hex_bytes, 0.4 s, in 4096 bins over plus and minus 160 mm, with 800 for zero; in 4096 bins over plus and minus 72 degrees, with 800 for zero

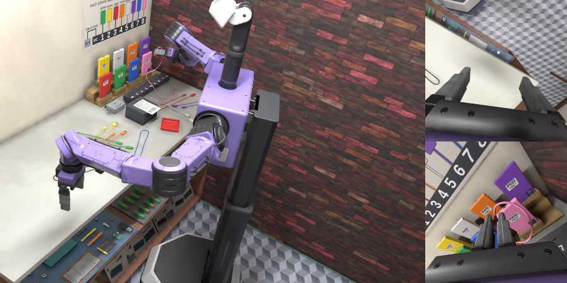R -114 1010 2083, -85 25 47, 52 56 64, 12. L -271 1016 965, 0 100 0, -16 0 -99, 94. Base. Camera 1215, 11 59 80, 98 -18 0

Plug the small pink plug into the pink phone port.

89584C9E081D861523FFA800800800800800800000800800800
